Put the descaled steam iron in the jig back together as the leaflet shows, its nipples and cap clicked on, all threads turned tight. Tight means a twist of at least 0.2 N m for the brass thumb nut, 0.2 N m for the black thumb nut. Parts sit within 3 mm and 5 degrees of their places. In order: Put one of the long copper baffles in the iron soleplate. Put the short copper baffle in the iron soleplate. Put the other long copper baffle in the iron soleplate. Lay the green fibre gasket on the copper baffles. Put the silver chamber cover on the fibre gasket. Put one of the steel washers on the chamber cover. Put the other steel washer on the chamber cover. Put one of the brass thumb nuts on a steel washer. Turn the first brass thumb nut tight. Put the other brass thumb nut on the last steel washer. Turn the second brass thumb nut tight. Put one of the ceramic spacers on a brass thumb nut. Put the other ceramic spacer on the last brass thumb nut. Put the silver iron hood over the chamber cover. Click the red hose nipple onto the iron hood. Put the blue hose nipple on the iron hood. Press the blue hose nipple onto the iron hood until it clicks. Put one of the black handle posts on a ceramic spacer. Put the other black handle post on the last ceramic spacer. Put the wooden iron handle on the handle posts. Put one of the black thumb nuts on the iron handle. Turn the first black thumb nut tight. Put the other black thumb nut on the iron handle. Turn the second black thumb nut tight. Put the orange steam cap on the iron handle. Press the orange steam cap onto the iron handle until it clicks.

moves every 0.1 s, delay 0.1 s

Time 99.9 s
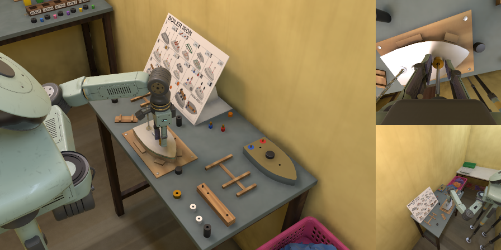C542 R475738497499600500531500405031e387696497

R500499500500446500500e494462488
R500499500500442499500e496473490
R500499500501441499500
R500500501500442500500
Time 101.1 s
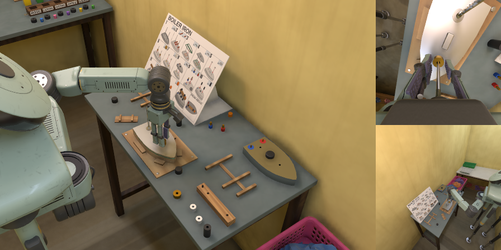C542 R475737497500600500548500588031e385680492

R500500500501441500500e500505502
R500500500500442500500e500499500
R500500500500442499500e499503501
R499500500500442500500e499498499
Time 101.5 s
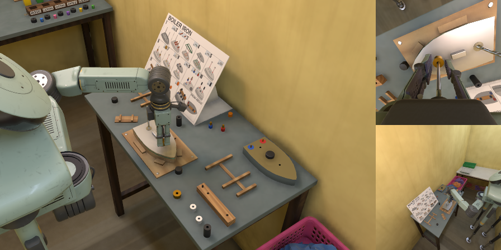C542 R475737497499600500468500595031e385680492

R500500500500441500500e500498499
R500500500501441500500e500499500
R500500499501440500500e500502501
R500500500500442499500e501503501
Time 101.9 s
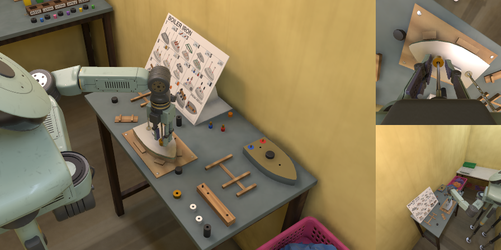C542 R475737497499600501405499530031e385680492

R500500500500443499500e500501500
R500500500500441500500e500500500
R500500500500442500500e501494498
R501500500500442500500e500500500
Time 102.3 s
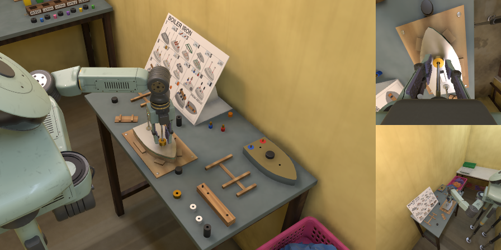C542 R475737497499600500414500450031e385680492

R500502500500452500500
R500505500500468500500e500500500
R500506500500482500500
hold
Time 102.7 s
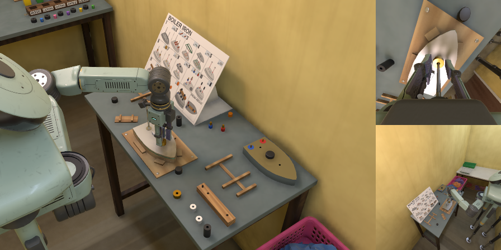C542 R475738497499600500454500411031e385679492

hold
hold
R500500500500500500492
hold
hold
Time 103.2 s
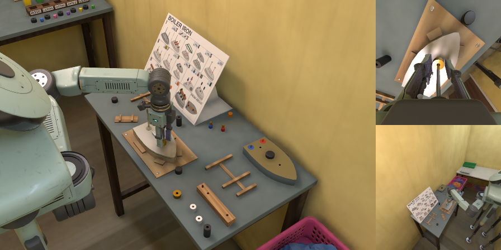C542 R475739497499600500459500409031e385680492

hold
R500500501500504500496
R500500501500524500500
R500500501500546500500
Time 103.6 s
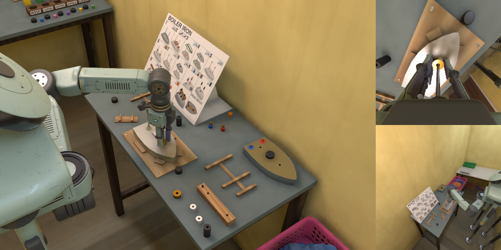C542 R475739497499600500454500411025e385681492

R500500501500558500500
R500500501500560500500
R500500501500561500500e502523508
R500500501500560500500
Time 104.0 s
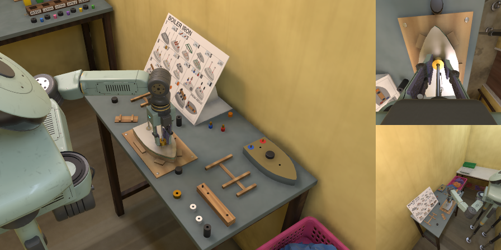C542 R475739497499600500404499471025e386689495

R501500501500561500500e500506502
R501500501500561500500
R501500501500561500500e500500500
R501500500500561500500e499498499
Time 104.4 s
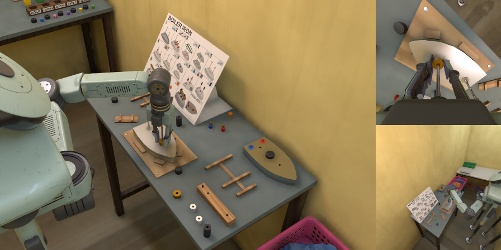C542 R475739497499600501410499544025e386692496

R501500500500562500500
R501500500500562500500e499498499
R501500500499562500500
R501500499499561500500e502502501
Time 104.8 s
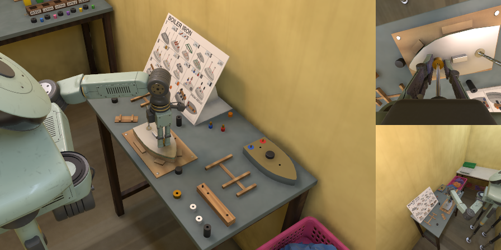C542 R475739498500600501475499597025e386692496

R501500499500561501500e500498500
R500500499500561500500
R500500499499561500500e499498499
R500500499499562501500e500499500
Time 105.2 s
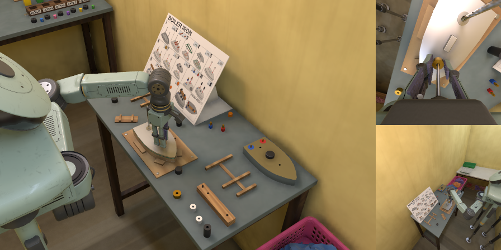C542 R475739498500600501557499582025e386692496

R500500499500561501500e501502501
R500500499500561501500e500499500
R500500499499562501500e500499500
R500500499499560501500e498493498
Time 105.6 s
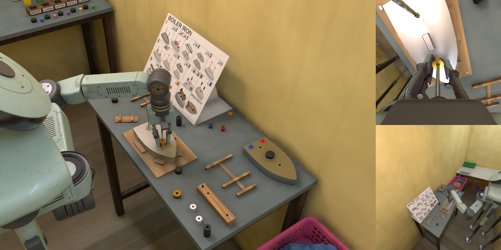C542 R475739497500600501600500509025e386692496

R499500499500560501500
R499500500500561501500e500507502
R499500500500562501500
R500500500500557501500
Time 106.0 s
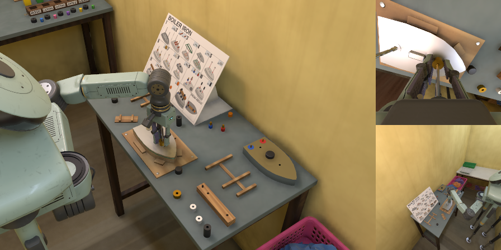C542 R475739497500600501564500423025e386694497

R500500500500536500500
R500500500500515500500
hold
hold
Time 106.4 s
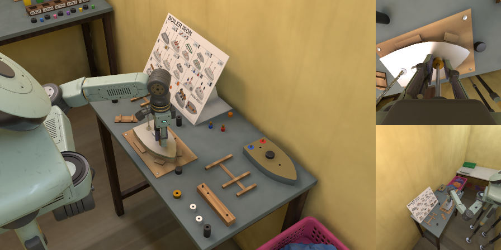C542 R475739497500600500525501403025e387697498

R500500500500500500510
R500500501500500500506
hold
R500500500
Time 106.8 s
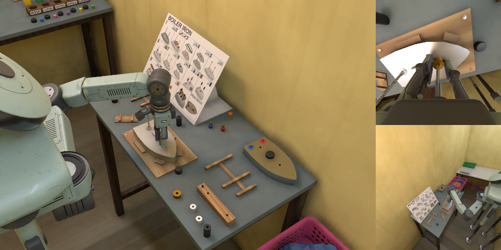C542 R475739497500600501525501403030e387697498

R500499499500499500500
R500496500500494500500
R500493500500486500500
R500494500500468500500e499483496
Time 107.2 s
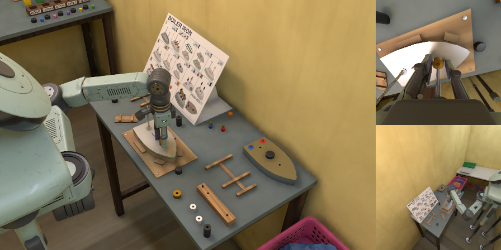C542 R475738497500600501528501404031e387697497

R500497500500452500500e496466490
R500500500500443500500
R500500500500442499500
R500500500500441499500e498485494
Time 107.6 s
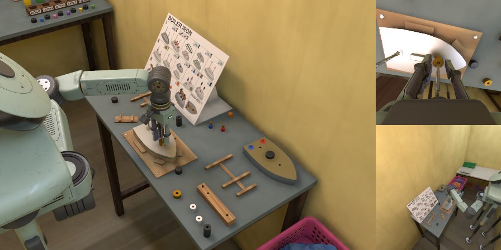C542 R475737497499600500583501445031e386685494

R500500501500442500500
R500499500500443500500e500487495
R500500500501441500500e499498499
R500500500501441499500e499502500
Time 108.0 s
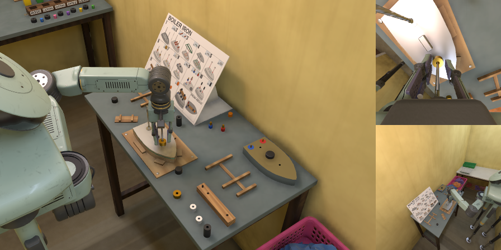C542 R475737497499600500597501524031e385680492

R500500500500442499500e499504501
R499500501500441500500e499500500
R500500500500442500500e500497499
R500500500500441500500e500499500
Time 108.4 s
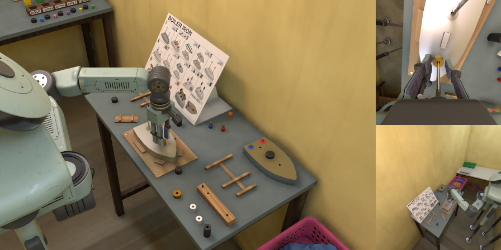C542 R475737497499600500548500588031e385680492

R500500500500441499500e499499499
R500500500500442499500e499504501
R500500500500442500500e500500500
R500500500500441500500e501502501
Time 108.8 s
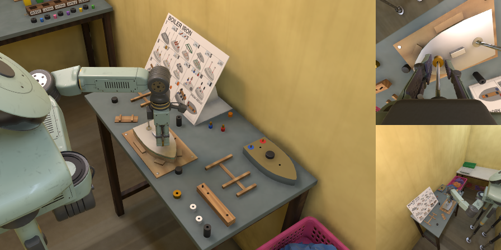C542 R475737497500600500478500598031e385680492

R500500500501441500500e500495498
R500500499501442500500e500500500
R500500500500443500500e500497499
R500500500500443499500e500503501
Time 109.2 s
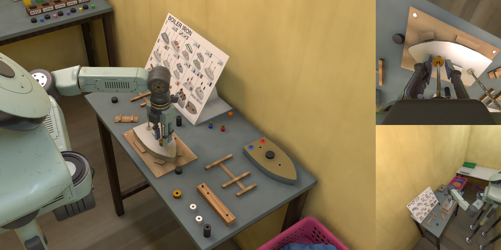C542 R475737497500600501408499540031e385680492

R500500500500441500500e499499500
R500500499500440500500e500505502
R500500500500442500500e500498499
R500500500500442499500e498500499
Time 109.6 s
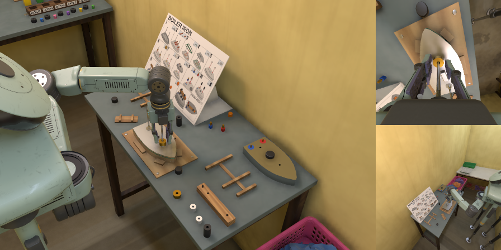C542 R475737497499600500405500469031e385680492

R500500500500445500500e500499500
R500504500500458500500
R500508500500476500500
R500506500500489500500
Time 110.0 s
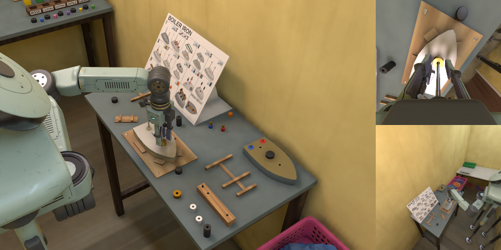C542 R475737497500600500450500413031e385680492

hold
hold
hold
R500500500500500500492
hold
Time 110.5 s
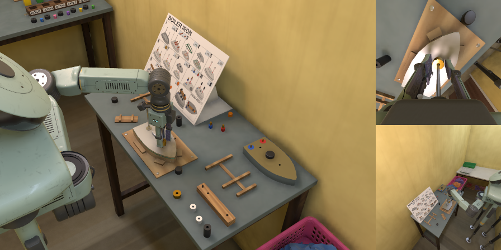C542 R475739497499600500459500409031e385679492

hold
hold
hold
hold
R500500501501500500496
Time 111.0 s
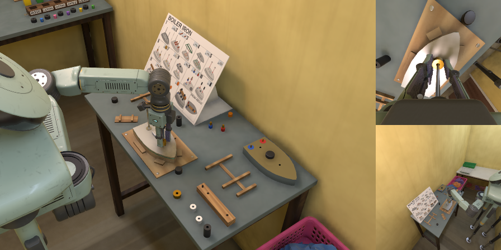C542 R475739497499600500459500409025e385679492

hold
R500500501500513500500
R500500501500536500500e499516506
R500500501500553500500
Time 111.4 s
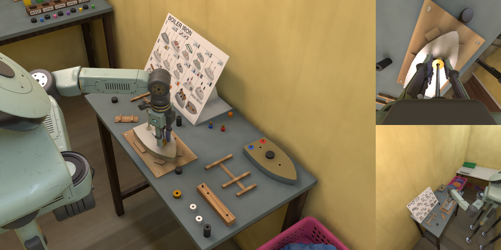C542 R475739497499600500448500415025e385680492

R500500501500559500500
R500500501500562500500
R500500501500562500500
R501500500500562500500
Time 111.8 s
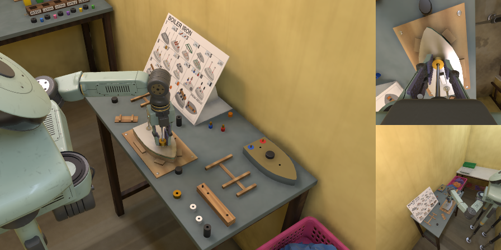C542 R475739497500600501402500481025e385688495

R501500500500561501500e502507503
R501500500500562501500e503504502
R501500500500561501500e500495499
R501500500499560500500e499497499
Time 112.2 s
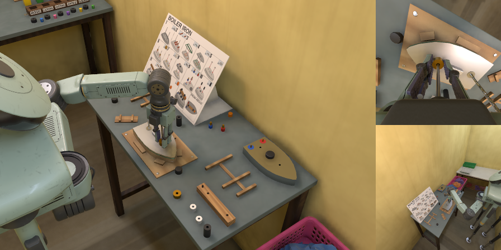C542 R475739497499600501429499571025e386692496

R501500500499561500500e500500500
R501500500500562500500e501500500
R501500500500561500500
R501500499500560500500e501499500
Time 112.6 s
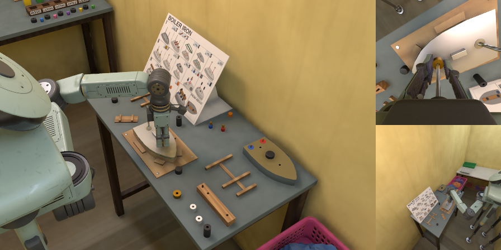C542 R475739498500600501497499600025e386692496

R501500499500561500500e501499500
R500500499499561501500e501502501
R500500499499560501500e500499500
R500500499499561501500
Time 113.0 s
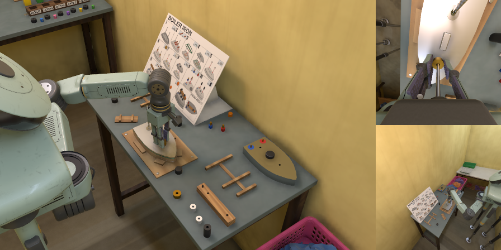C542 R475739498500600501574500567025e386692496

R500500499500561500500e500497499
R500500499500561500500e500497499
R500500499500560501500
R500500500500562501500e500499500
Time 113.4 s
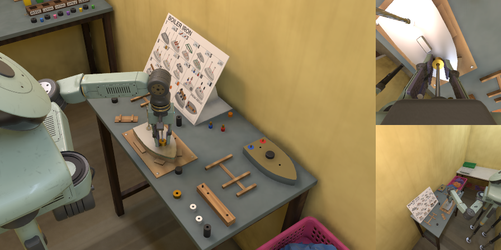C542 R475739497500600501597500478025e386693496

R500500500499561501500e500499500
R500500500500561501500
R500500500500562501500
R500500500500547500500
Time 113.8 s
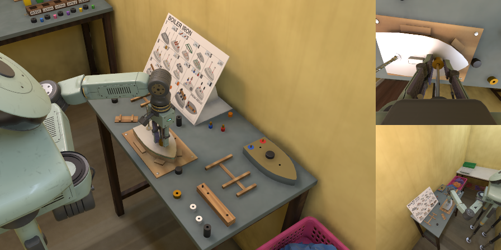C542 R475739497499600501555501417025e387694497

R500500500500525500500
hold
hold
hold
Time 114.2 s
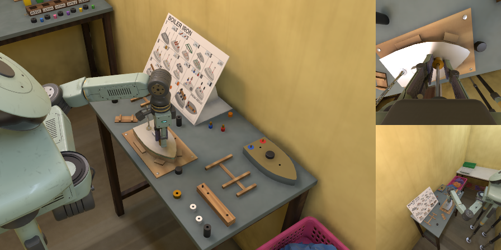C542 R475739497499600501525501403025e387697498

R500500500500500500510
R500500500500500500506
hold
hold
R500498500500497500500
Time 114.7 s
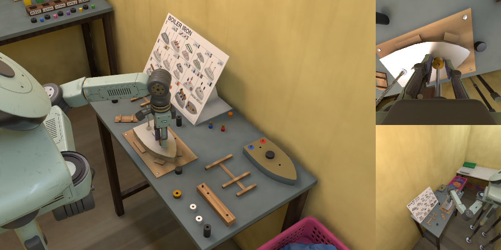C542 R475739497499600501525501403031e387697498

R500493500500491500500
R500492500500477500500
R500495500500458500500
R500499501500444499500
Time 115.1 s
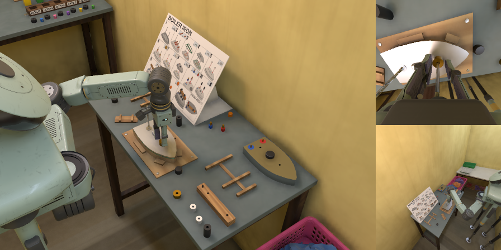C542 R475737497499600501547501412031e387694497

R500500501500439499500e495477492
R500500500500438499500
R500499500500439500500
R500500500500438500500
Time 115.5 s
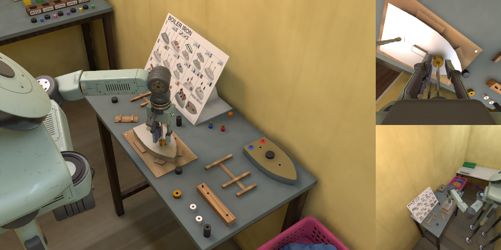C542 R475737497500600500597500477031e386685494

R500500500500437500500e499484494
R499500500500439499500e499495497
R499500500500438499500e499499499
R500500500500439500500e500500500
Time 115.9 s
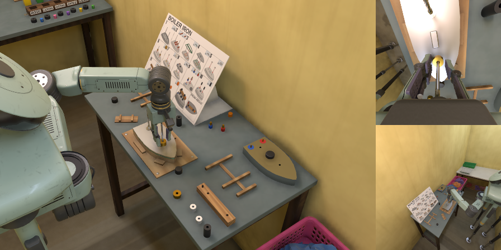C542 R475737497500600500580500560031e385681492

R500500500500438500500e501499500
R500500500501439500500e500503501
R500500500501438500500e500500500
R500500500500438500500e500500500
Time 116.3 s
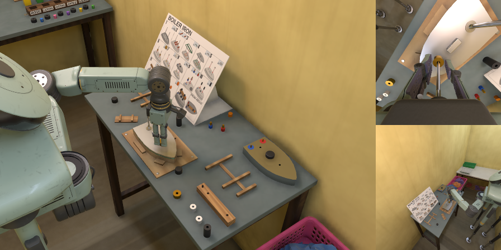C542 R475737497500600501505499600031e385681492

R500500500500438499500e499499499
R500500500500437499500e499501500
R500500500500437500500e500499500
R500500500500438500500e501501501
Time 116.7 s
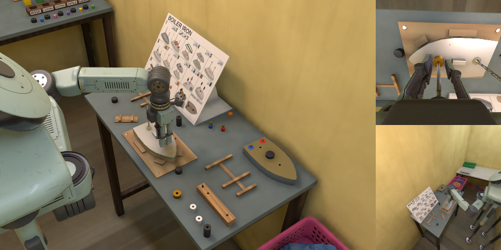C542 R475737497500600500434500575031e385681492

R500500500500439500500e500500500
R500500500501439500500e500501500
R500500500501439500500e500500500
R500502499500448500500e500505502
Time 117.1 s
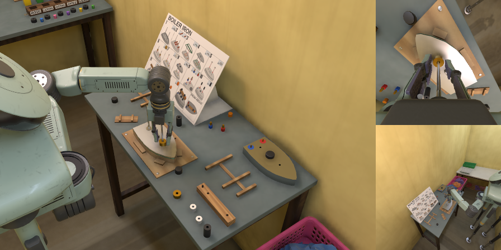C542 R475737497500600500400500498031e385681492

R500507500500465500500
R500508500500482500500
R500505500
hold
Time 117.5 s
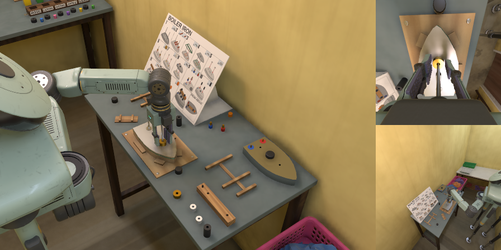C542 R475739497499600500415500447031e385681492

hold
hold
R500500500500500500485
hold
hold
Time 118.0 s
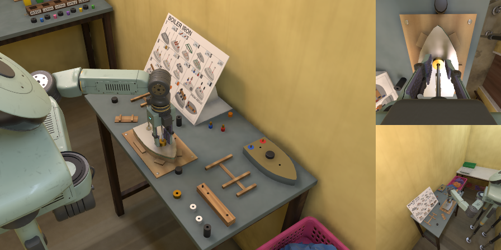C542 R475739497499600501416500446030e385681492

hold
hold
hold
hold
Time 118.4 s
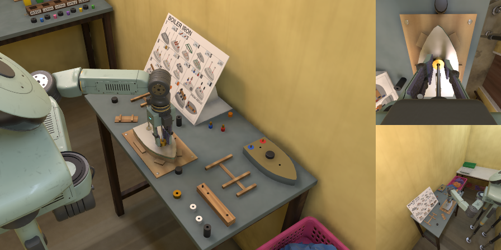C542 R475739497499600501416500446025e385681492

hold
R500500500500512500500
R500500500500534500500
R500500500500552500500e501522508
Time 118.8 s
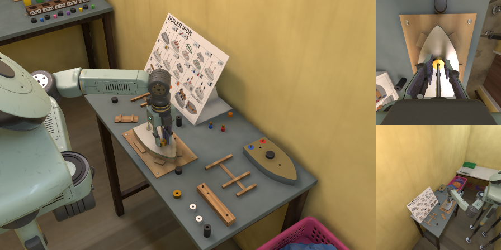C542 R475739497499600501413500450025e385682493

R500500500500558500500
R500500500500559500500
R500500501500558501500
R500500501500558501500e502506502
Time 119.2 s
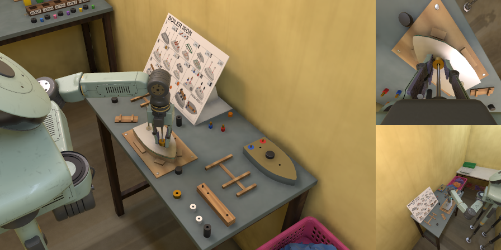C542 R475739497500600501403500525025e385690495

R500500501500559501500e501502501
R500500501500559501500
R501500501500559501500e501497500
R501500500500558501500
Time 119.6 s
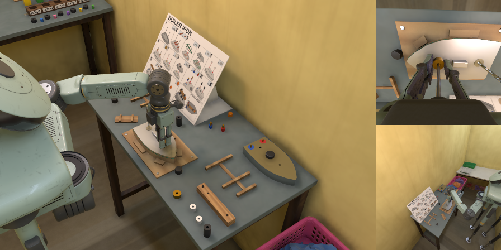C542 R475739497500600500462500593025e386693496

R500500500500557501500e501498500
R500500500500559501500e500496499
R500500500500558500500
R500500500500559500500e500497499
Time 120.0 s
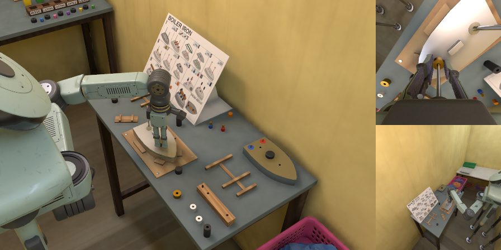C542 R475739497500600501532500595025e386693496

R501500500500560501500e501497500
R501500500500559501500
R501500500500560500500e500497499
R500500500499547500500
